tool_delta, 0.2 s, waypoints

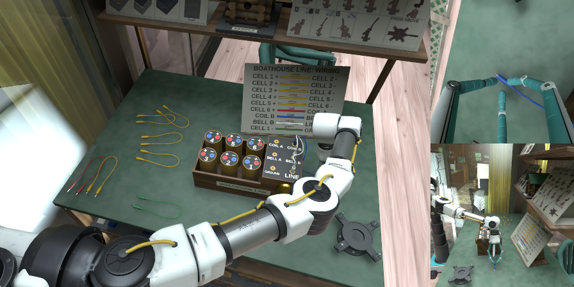R 409 952 579, 31 95 -6, -87 30 39, 22, tips 0 -17 200, 15 9 199, -15 8 200. Base. Camera 992, -3 78 62, 100 3 0

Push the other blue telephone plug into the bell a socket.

R499501490498498501499t500500500i501499500m499500500 B500500500
